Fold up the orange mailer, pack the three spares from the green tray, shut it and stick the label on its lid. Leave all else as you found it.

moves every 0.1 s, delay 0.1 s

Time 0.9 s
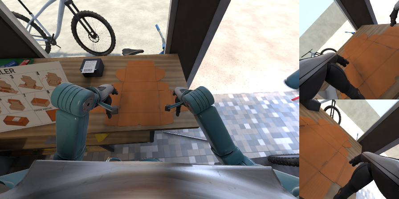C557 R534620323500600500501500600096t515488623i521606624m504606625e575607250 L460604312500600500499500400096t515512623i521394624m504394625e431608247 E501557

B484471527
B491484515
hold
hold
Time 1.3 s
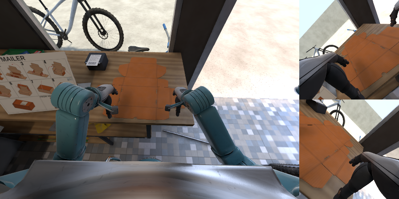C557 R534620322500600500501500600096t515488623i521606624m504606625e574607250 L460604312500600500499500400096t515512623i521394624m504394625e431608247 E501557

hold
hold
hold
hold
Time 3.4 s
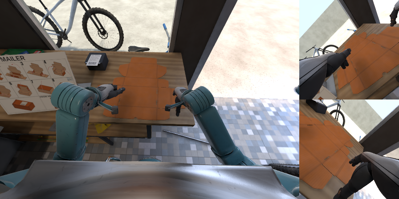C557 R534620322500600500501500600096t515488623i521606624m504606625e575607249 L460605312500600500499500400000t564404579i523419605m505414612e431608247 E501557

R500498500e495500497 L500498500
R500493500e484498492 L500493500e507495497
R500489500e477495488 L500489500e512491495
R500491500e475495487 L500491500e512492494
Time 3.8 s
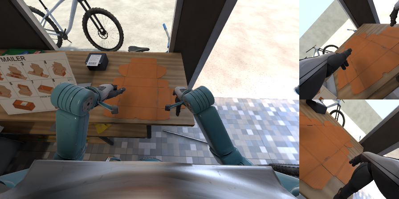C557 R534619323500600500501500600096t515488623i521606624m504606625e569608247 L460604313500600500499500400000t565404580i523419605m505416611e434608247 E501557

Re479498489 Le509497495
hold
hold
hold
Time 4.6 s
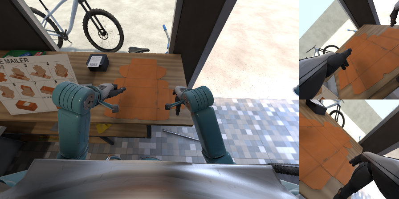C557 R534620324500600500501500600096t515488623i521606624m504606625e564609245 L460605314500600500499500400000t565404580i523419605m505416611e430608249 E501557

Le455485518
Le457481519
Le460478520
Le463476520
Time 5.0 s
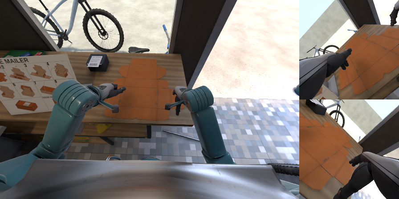C557 R534620324500600500501500600096t515488623i521606624m504606625e564609245 L460605314499600500499500400000t565404580i523419605m505416611e412600257 E501557

Le465473520
Le468471520
Le473471519
hold
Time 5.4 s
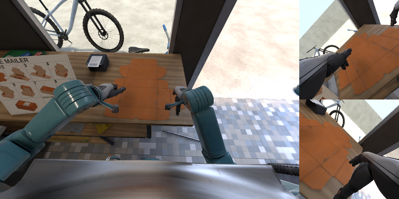C557 R534620324500600500501500600096t515488623i521606624m504606625e564609245 L460605313500600500499500400000t565404580i523419605m505416611e398588265 E501557

Le494493504
hold
L500500500
hold
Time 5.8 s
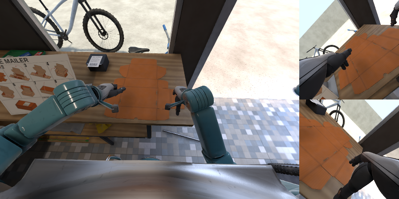C557 R534620324500600500501500600096t515488623i521606624m504606625e564609245 L460605313500600500499500400000t565404580i523419605m505416611e397587266 E501557

R500500501t500501501i500499501m500498500 L499501501
R500503515503500500500t500507501i500493501m500493500e511497510 L493509516502500499500
R500506532507501500500t500511501i500488501m500488500e525493522 L485520535505500497500
R501509543509501500500t500514501i500486501m500488500e531489530 L479528546506501496500
R502509545509501500500t500513500i500488500m500488500e521489527 L477529549507501496500
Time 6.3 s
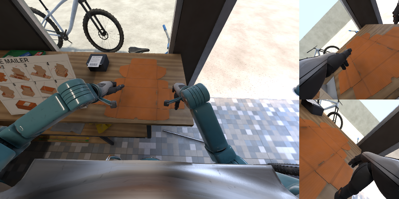C557 R534622335500600508502492600080t515499624i521593626m504595625e572607253 L455612325503600505498505400000t565404580i523419605m505416611e392585262 E501557

R503509545508501500500t500512500i500489500m500488500e511490525 L477529549507500496500
R503509545508501500500t500513500i500490500m500488500e508489526 L478529548508500496500
R503509545507501500500t500512500i500489500m500488500e504489525 L478529549508501496500
R504508545506501500500t500505500i500498500m500499500e497489524 L478529549508501496500
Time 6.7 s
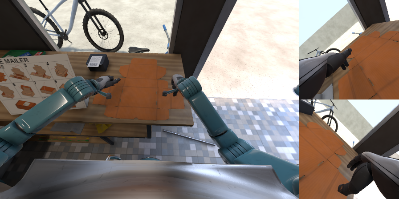C557 R535625354501598518504482598051t515514624i521580626m504581625e575602264 L445624346509599514498514401000t565404580i523419605m505416611e391584261 E501557

R504508545505500500500t500498500i500499500m500499500e499485528 L478529549507500496500
R504509545505500500500t500502500i500497500m500496500e498483529 L479530547507500496500
R505516541504501500500t500507499i500493499m500496499e493485524 L483536538506500497500
R504525535503501500500t500501500i500498500m500499500 L488543526505500498500
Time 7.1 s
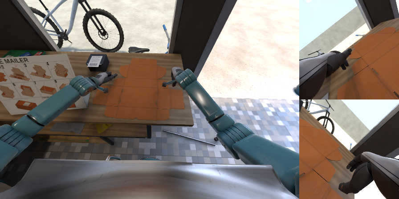C557 R537630373502597524505476597044t515517624i521576625m504577625e573595275 L437637365514596523499523403000t565404580i523419605m505416611e397586266 E501557

R502526522t500501500i500498500m500499500 L494535514
R500521509t500508499i500494499m500496500 L498520505
R500514501t500499500i500499500m499500500 L501510501
R499509499t500499500i500502500m500499500 L501508499
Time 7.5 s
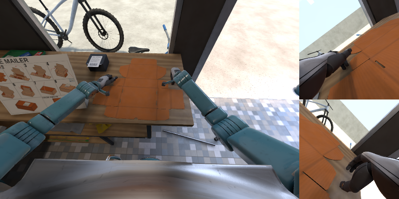C557 R538639379502597526505474597036t515522624i521571625m504575625e569594278 L435647369515596525499525403000t565404580i523419605m505416611e402589268 E501557

R499507500 L500505500
R499506500
hold
hold
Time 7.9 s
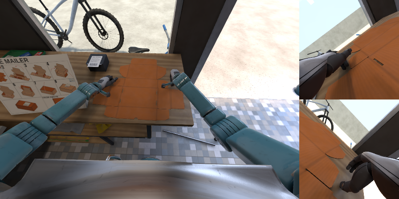C557 R537641379502597526505474597041t515519624i521575625m504575625e569594278 L435649369515596525499526403000t565404580i523419605m505416611e402589268 E501557

hold
R500503500 L500503500
R500505500 L500504500
L500504500
hold
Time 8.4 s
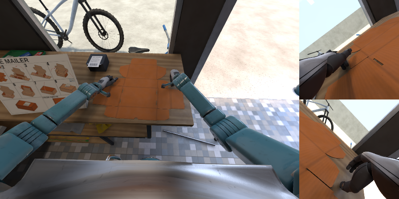C557 R537642379502597526505474596041t515519624i521575625m504575625e568594279 L435649369515596526499526403000t565404580i523419605m505416611e403590269 E501557

hold
Rt501499501 Lm500500501
hold
R497503498 L503502496
R490501493t501498501 L509500491
R486500490 L511498487
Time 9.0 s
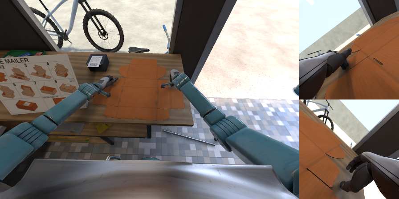C557 R536641379502597525505475597039t514520624i521575625m504575625e568595278 L436649368514596526499526403000t565404580i523419605m505415611e403590267 E501557

R489500489 L509499488m500501501
R495501489t501497500 L507499489
R502501489t501498500 L507500488
R509501487 L509500486m500500499
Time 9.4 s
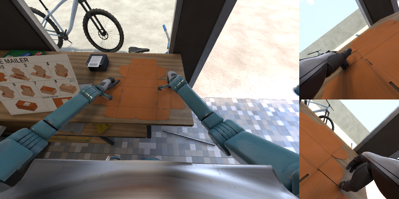C557 R533641374502597526505474597041t515519625i521575625m504575625e568597274 L440648363514596525499526403000t565404580i523419605m505416612e402593263 E501557

R512501484500499500500 L512501483
R515501479 L515501478500499500500
R519501474500499500500t499498499 L519500472m500501500
R521501471 L522500468
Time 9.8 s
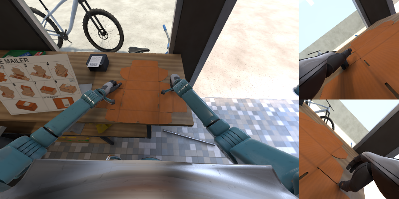C557 R538641366501597526504474597041t516519625i521575625m504575625e576601266 L445649355514596526500526403000t565404580i523419605m505415611e403596255 E501557

R522501470500499500500e529504473 L523500467500499500500e504510477
R522500470t499498500 L522501468
R522500470500499500500 L522501468
R521500472t499500500 L521501469
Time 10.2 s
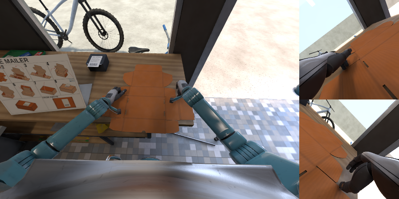C557 R548641354501597526503474596042t516517624i521575625m504575625e588602254 L455648341514596526501526403000t565404580i523419605m505416611e406600245 E501557

R518501475 L519501472499499500500
R514501481 L515501478
R509501487500499500500t500500501 L510501485
R506497494t500500501 L504497493500500500500
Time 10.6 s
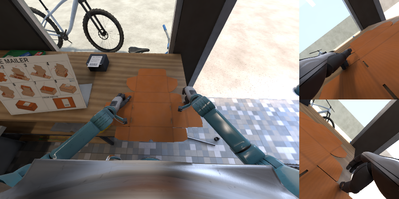C557 R555641344501596526502474596041t515518624i521575625m504575625e595601246 L462648331514596526502526403000t565404580i523419605m505415611e409603238 E501557

R505490501 L499490501m501501501
R504488504 L497488505m500501500
R502493503
Lm500499500
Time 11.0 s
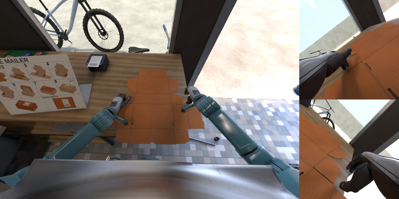C557 R557638344501596526501474596042t515518625i521575625m504575625e597600247 L462645331514596526502526403000t565404580i523419605m505416611e408602238 E501557

Lm500499500
hold
L500500500
hold
Re506495505
Re515489510
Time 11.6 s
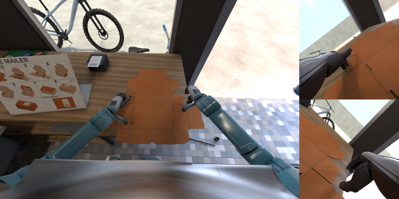C557 R556638344500596526501474596042t515518625i521575625m504575625e598599248 L462645331514596526502526403000t565404580i523419605m505416611e408602238 E501557

Re519485514
Re519483515
Re517483515
Re512487511
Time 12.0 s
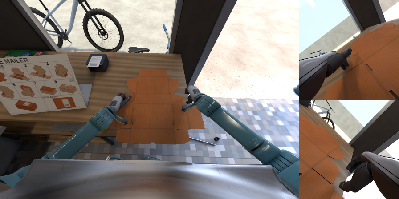C557 R556638344501596526501474596042t515518625i521575625m504575625e605593253 L462645331514596526502526403000t565404580i523419605m505416611e408603238 E501557

hold
hold
hold
R491489487501496499500t500505499i500496500m500496500 L501486512498500499500
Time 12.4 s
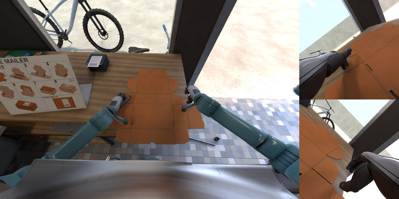C557 R557638344501596526502474596042t515518625i521575625m504575625e607591255 L462645331514596526502526403000t565404580i523419605m505416611e408602238 E501557

R481480472502492499500t500506499i500495500m500495500 L503474525497501498500
R473486459504489498500t500506500i500495500m500495500 L506476538496501497500
R469498452504488497500i500495500m500495500 L507487545494501497500
R467504448505487497500t500503500i500495500m500495500e503504474 L508492549493501496500e513489550
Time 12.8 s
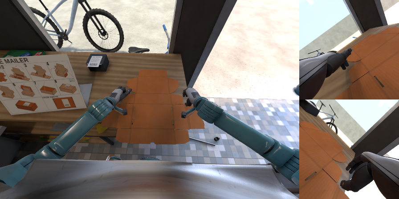C557 R548632332500595530489470595031t515524624i521570625m504570625e609591247 L464637342517596521502521402000t565404580i523419605m505416611e410601254 E501557

R467504448505486498500t500504500i500495500m500495500 L507492549493501496500
R467504448504486498500t500505500i500495500m500495500 L507492549494501496500
R467505448504486497500i500495500m500495500 L508492549494501496500
R467505448505486497500t500505500i500495500m500495500 L508492549494501496500
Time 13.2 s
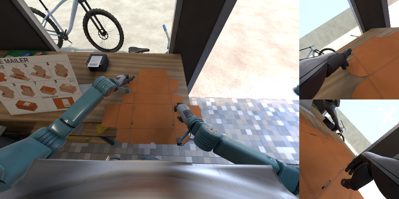C557 R534634310497593536470464588020t515528624i521564625m504564625e609594236 L467634363523597510501510401000t565404580i523419605m505416611e418594274 E501557

R468506449505487498500t500505500i500495500m500495500e494505474 L508494549494501496500
R472514454508490501500t500505500i500495500m500495500e492505472 L507501545495501497500
R476522462512492503500t500505500i500495500m500495500e490504469 L507510539496501497500
R485522476509495503500t500505500i500495500m500495500 L506526523497501498500
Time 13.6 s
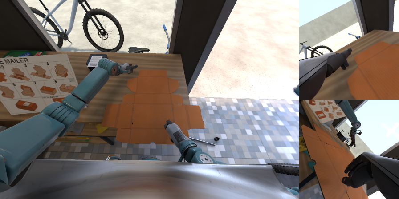C557 R522638289491589545456456578009t515534625i521558626m504557625e605596223 L470633382528596501499501400000t565404580i523419605m505416611e431582292 E501557

R494516490505498502500t500505500i500494500m500495500 L505539508
R499513500502501502500t500505500i500495500m500495500 L503533500
R500512502502501501500t500504500
R501507501t500502499i500497499m500499499 L500502496
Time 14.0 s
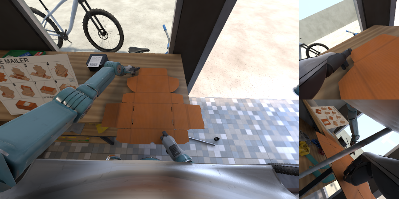C557 R519645285487585551455449573000t515540624i521552626m504551625e603597220 L472645386530595499499499400000t565404580i523419605m505416611e439578295 E501557

Rt501511496i499491496m500496498 L502501491
Rt502520491i498485493m500493496 L503501488
R500500502500501500500t502515494i499489495m500495498 L503500488
R497493506505503502500t502506498i501495498m500499500 L503495489
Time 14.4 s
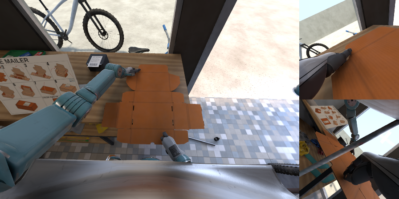C557 R519646285487584552455448573000t513543623i518551625m504549624e603597220 L473645382529596499499500400000t565404580i523419605m505416611e435584291 E501557

R493485510511506505500t502501500i503498500m500501501 L502490490
R490482515514508506500 L501491493
R487483519514508505500 L500496497
R483490529514507504500m501499500
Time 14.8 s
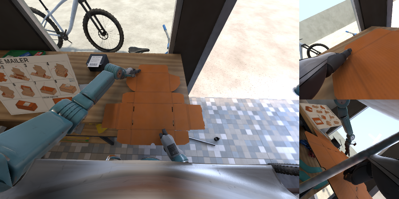C557 R516640291487574566466435567000t515542624i522551626m504550625e596601219 L474642379529596500499500400000t565404580i523419605m505416611e432586288 E501557

R479497537513506504500 L501500501500500500500i500501499
R477501541511505503500
R479504539510505503500t500502499
R486508526507504502500
